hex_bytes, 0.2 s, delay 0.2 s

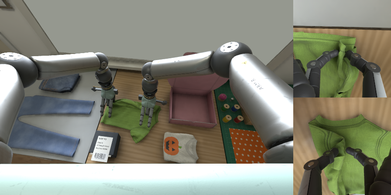R 12 716 363, -2 100 -9, -21 -10 -97, 15, tips 0 -17 145, 23 103 129, 0 16 147, -23 100 132. L -215 719 420, -2 99 -10, 20 10 98, 14, tips 0 17 145, 23 -101 130, 0 -15 147, -23 -99 133. Base. Head 0 57. Camera 749, 0 84 54, 100 0 0

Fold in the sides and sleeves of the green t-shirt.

80581B80A800800800CAB8007CE80080080080080082B8008008008007FD7EA80A800800800CAE8008368018008008008007D4800800819818800800800800800
